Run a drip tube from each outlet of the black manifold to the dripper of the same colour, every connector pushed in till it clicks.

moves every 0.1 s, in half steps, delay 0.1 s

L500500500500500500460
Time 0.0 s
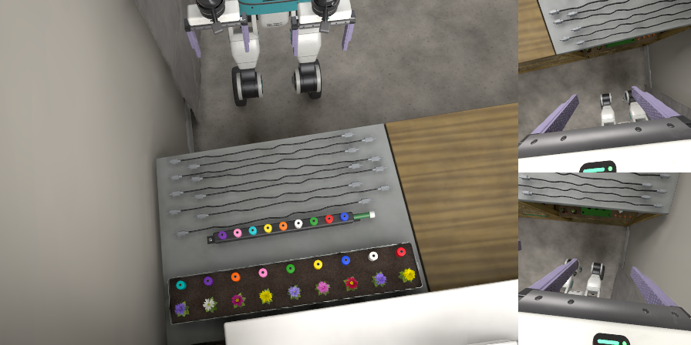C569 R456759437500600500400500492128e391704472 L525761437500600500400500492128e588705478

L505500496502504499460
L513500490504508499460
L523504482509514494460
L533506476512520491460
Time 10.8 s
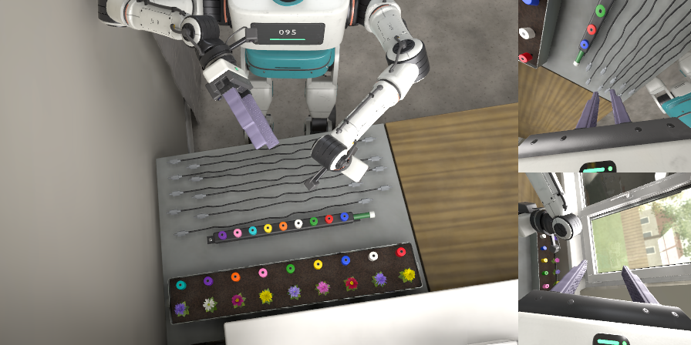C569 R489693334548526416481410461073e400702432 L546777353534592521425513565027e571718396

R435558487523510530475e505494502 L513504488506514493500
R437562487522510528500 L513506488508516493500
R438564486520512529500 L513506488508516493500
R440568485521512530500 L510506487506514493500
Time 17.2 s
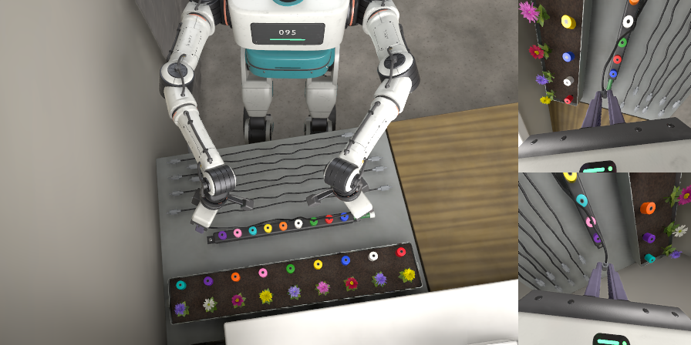C569 R441791317470593480464470412014e430733398 L547785324525597494451518585014e568725393

R546484501485520474500 L471472464482488524500e513488506
R544486502483522474500 L471474464482486524500
R546488501483522474500 L473476465482486524500
R546490501483520474500 L473480465482488524500
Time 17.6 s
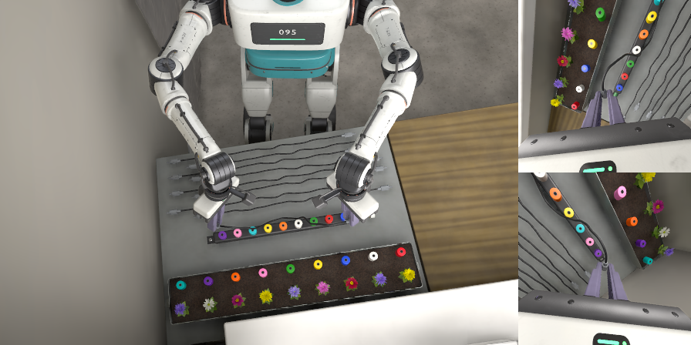C569 R451787317484595472444468423014e424731400 L541779317509598483440519577014e570723394

R546492503483520474500 L473482465482488524500
R544494502483520474500 L471486466482486524500
R546498501483520474500 L471488466482486524500
R546500503483520474500 L473492465482488524500
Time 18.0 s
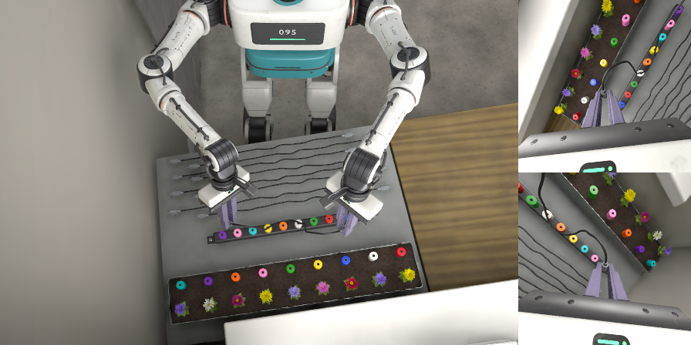C569 R461785317497592462428471437014e417731402 L535775309494595470429517568014e575723395

R545502504483520474500 L473496465482488524500
R545506504483520474500e478504509 L473502465482486524500
R545510504483520474500 L473506465482486524500
R545514504483520474500 L474512467482488524500e525510503
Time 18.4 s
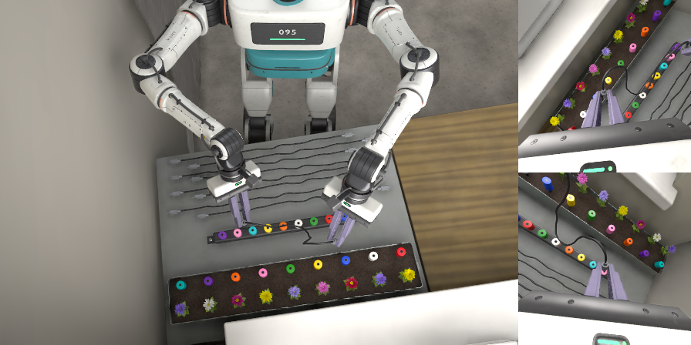C569 R471786318507586450414479453014e412733404 L529774302481588456420512558014e580725395

R543520504483520473500 L475520469482488524500
R540526503483520474500 L476534471482486524500
R538534504484520476500 L479546474483488522500
R534544504487516479500 L484554483489492515500
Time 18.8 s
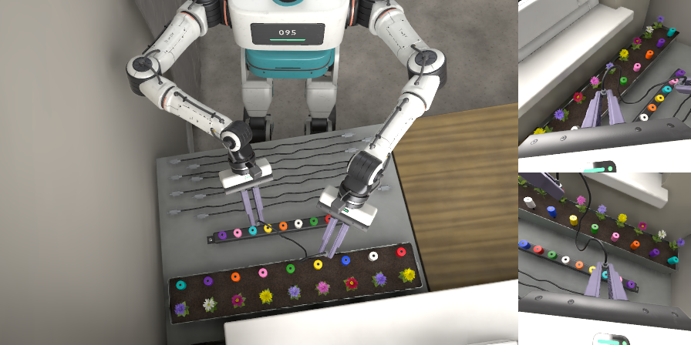C569 R480790319514577438405491468014e409737404 L523778295471576442413504549014e586728395

R525546503492510486500e505528491 L489552489495496509500
R512538502497504493500e506518493 L493542494
R504526500e503510497 L497528499
R500514500 L500512500
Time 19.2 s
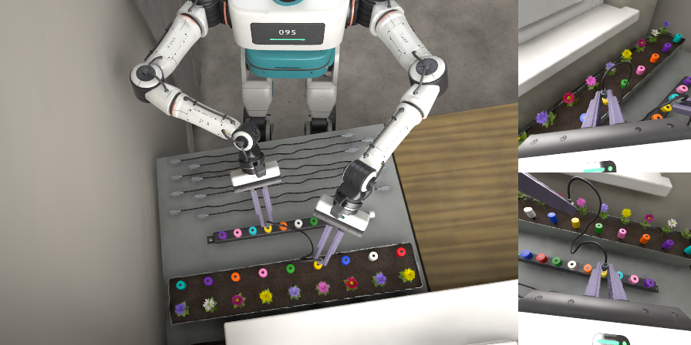C569 R486799320516571432403500477014e410742403 L521789292468571437411500545014e587733394

hold
R500500500500502500500
hold
hold
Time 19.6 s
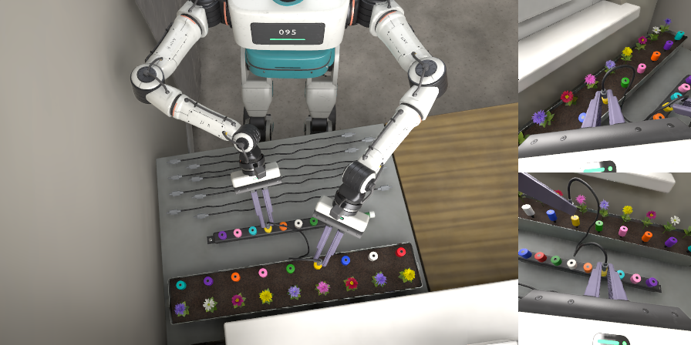C569 R486801320516571432403500477014e410743403 L521791292468571437411500545014e587734394

R497500499 L499502498
R497504497 L497506499
R497508497 L498510501
R499512498 L500512500
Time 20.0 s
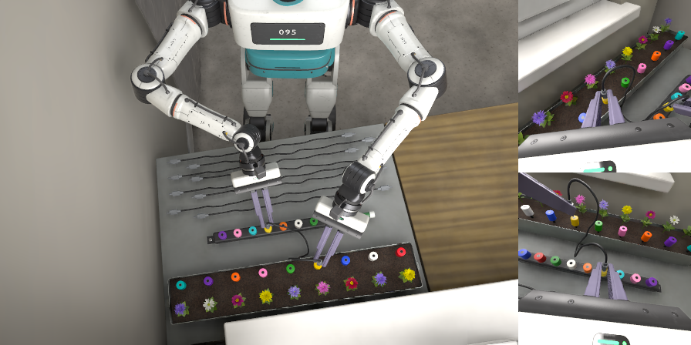C569 R486801319516571431403500477014e410743403 L521791292468571437411500545014e587734394

R500514500 L502514499
R499514503503500501500 L502518499504500499500
R498514501
R498514501 L503516501
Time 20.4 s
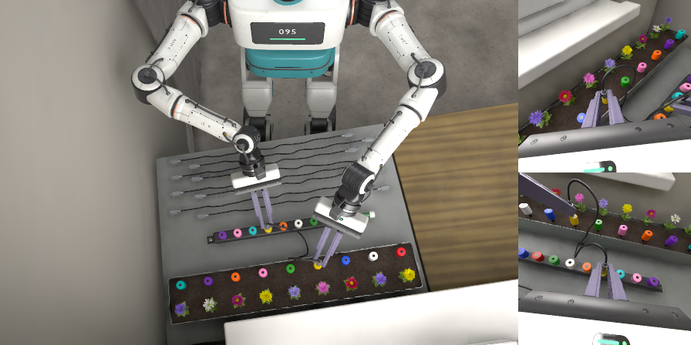C569 R485802319516571431403500477014e410744403 L521793292468571437411500545014e587735394

hold
hold
R498522501 L503526501
R496530501505502502500 L504534500506500498500
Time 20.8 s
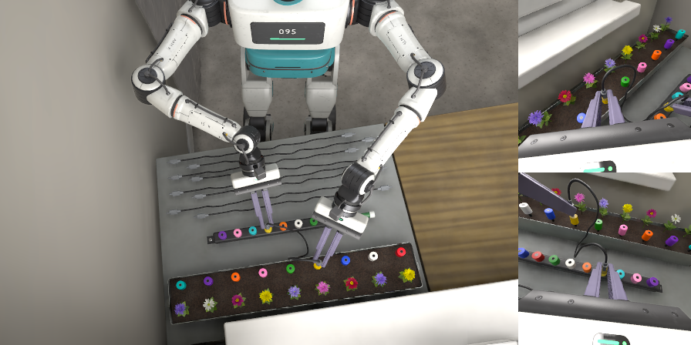C569 R485802319516571431403500477014e410744403 L520793292468571437411500545014e587735393

R494538502507502501500 L505546502509500496500
R494548500512500502500 L507556501510500494500
R492554501512500504500 L508566503512498493500e484516491
R492564501515502505500 L510576503514498492500e484518493
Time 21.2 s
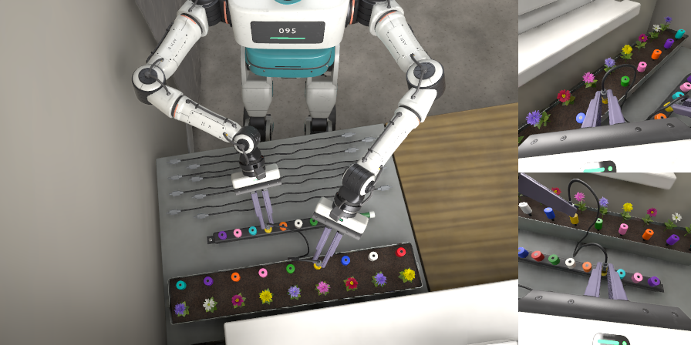C569 R486803319517570431403501477014e410746402 L520794291467570437411500546014e587737393

R490570502 L510584503518500491500e478524489
R490574502517502504500 L510588503e481526490
R490570502 L512582502e486526493
R490564502 L510578503
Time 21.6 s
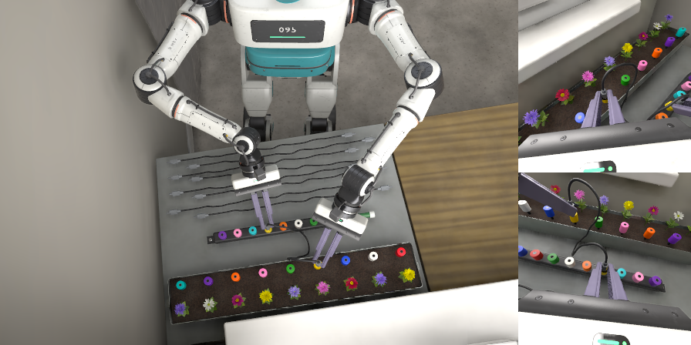C569 R486805319517570431403501477014e410747402 L520795291467570437411500546014e586737393

R492550501512502504500 L510560503512498493500
R494534502508502503500 L507540501509498494500
R496518501505502502500e504494499 L505522502507498495500
R498506501503500501500e504490499 L503506501503500497500
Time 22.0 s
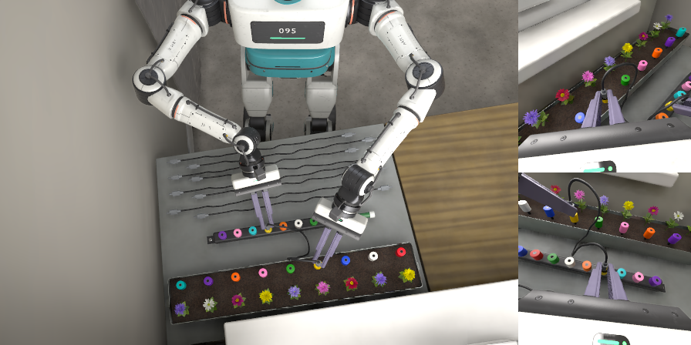C569 R486805319517570431403501477014e410747402 L520795291467570436411500546014e587737393

R498500501 L503500501
R500498500 L503496501502500499500
R500496500
L501494502
